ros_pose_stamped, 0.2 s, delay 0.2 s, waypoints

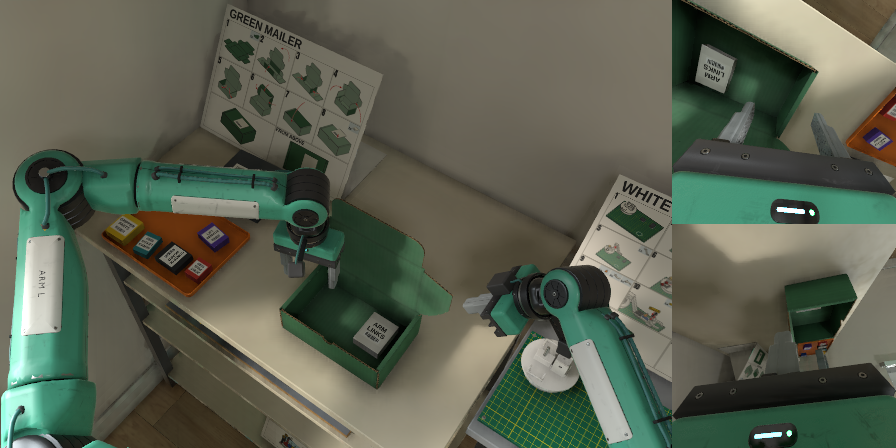R 665 -37 970, -1 63 -78, -100 0 0, 0. L 575 235 934, 0 0 -100, -28 96 1, 74. Base. Camera 81 -187 1896, 50 37 -78, 59 -81 0
right_pose: {position: {x: 0.6650, y: -0.0372, z: 0.9700}, orientation: {x: -0.668, y: 0.666, z: 0.236, w: 0.232}}
right_gripper: {position: 0.0000}
left_pose: {position: {x: 0.5754, y: 0.2346, z: 0.9342}, orientation: {x: 0.140, y: -0.990, z: -0.003, w: 0.001}}
left_gripper: {position: 0.0744}
base: {forward: 0.0000, left: 0.0000, turn_left: 0.000}

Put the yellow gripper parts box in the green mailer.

right_pose: {position: {x: 0.6652, y: -0.0377, z: 0.9702}, orientation: {x: -0.667, y: 0.669, z: 0.235, w: 0.229}}
left_pose: {position: {x: 0.5553, y: 0.3501, z: 0.9331}, orientation: {x: 0.272, y: -0.962, z: -0.007, w: 0.000}}
base: {forward: -0.0001, left: -0.0002, turn_left: -0.001}
